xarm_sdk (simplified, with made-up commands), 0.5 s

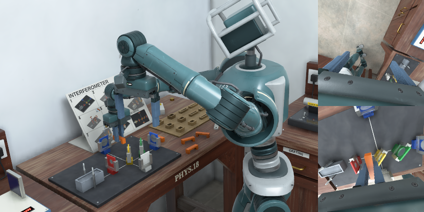R 558 -161 995, 0 -1 -100, -63 -77 0, 15. L 360 378 1329, 0 1 -100, 89 -46 0, 110. Base. Camera 137 1479 1824, 13 -91 -38, -99 -12 -7
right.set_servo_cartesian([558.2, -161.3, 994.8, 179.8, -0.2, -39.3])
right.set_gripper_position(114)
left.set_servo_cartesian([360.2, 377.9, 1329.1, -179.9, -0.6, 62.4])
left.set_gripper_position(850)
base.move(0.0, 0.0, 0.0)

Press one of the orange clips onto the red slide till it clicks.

right.set_servo_cartesian([584.0, -97.8, 970.9, 180.0, -0.7, -35.7])
right.set_gripper_position(0)
left.set_servo_cartesian([360.2, 378.0, 1329.0, -179.9, -0.6, 62.4])
base.move(0.0, -0.2, 0.0)
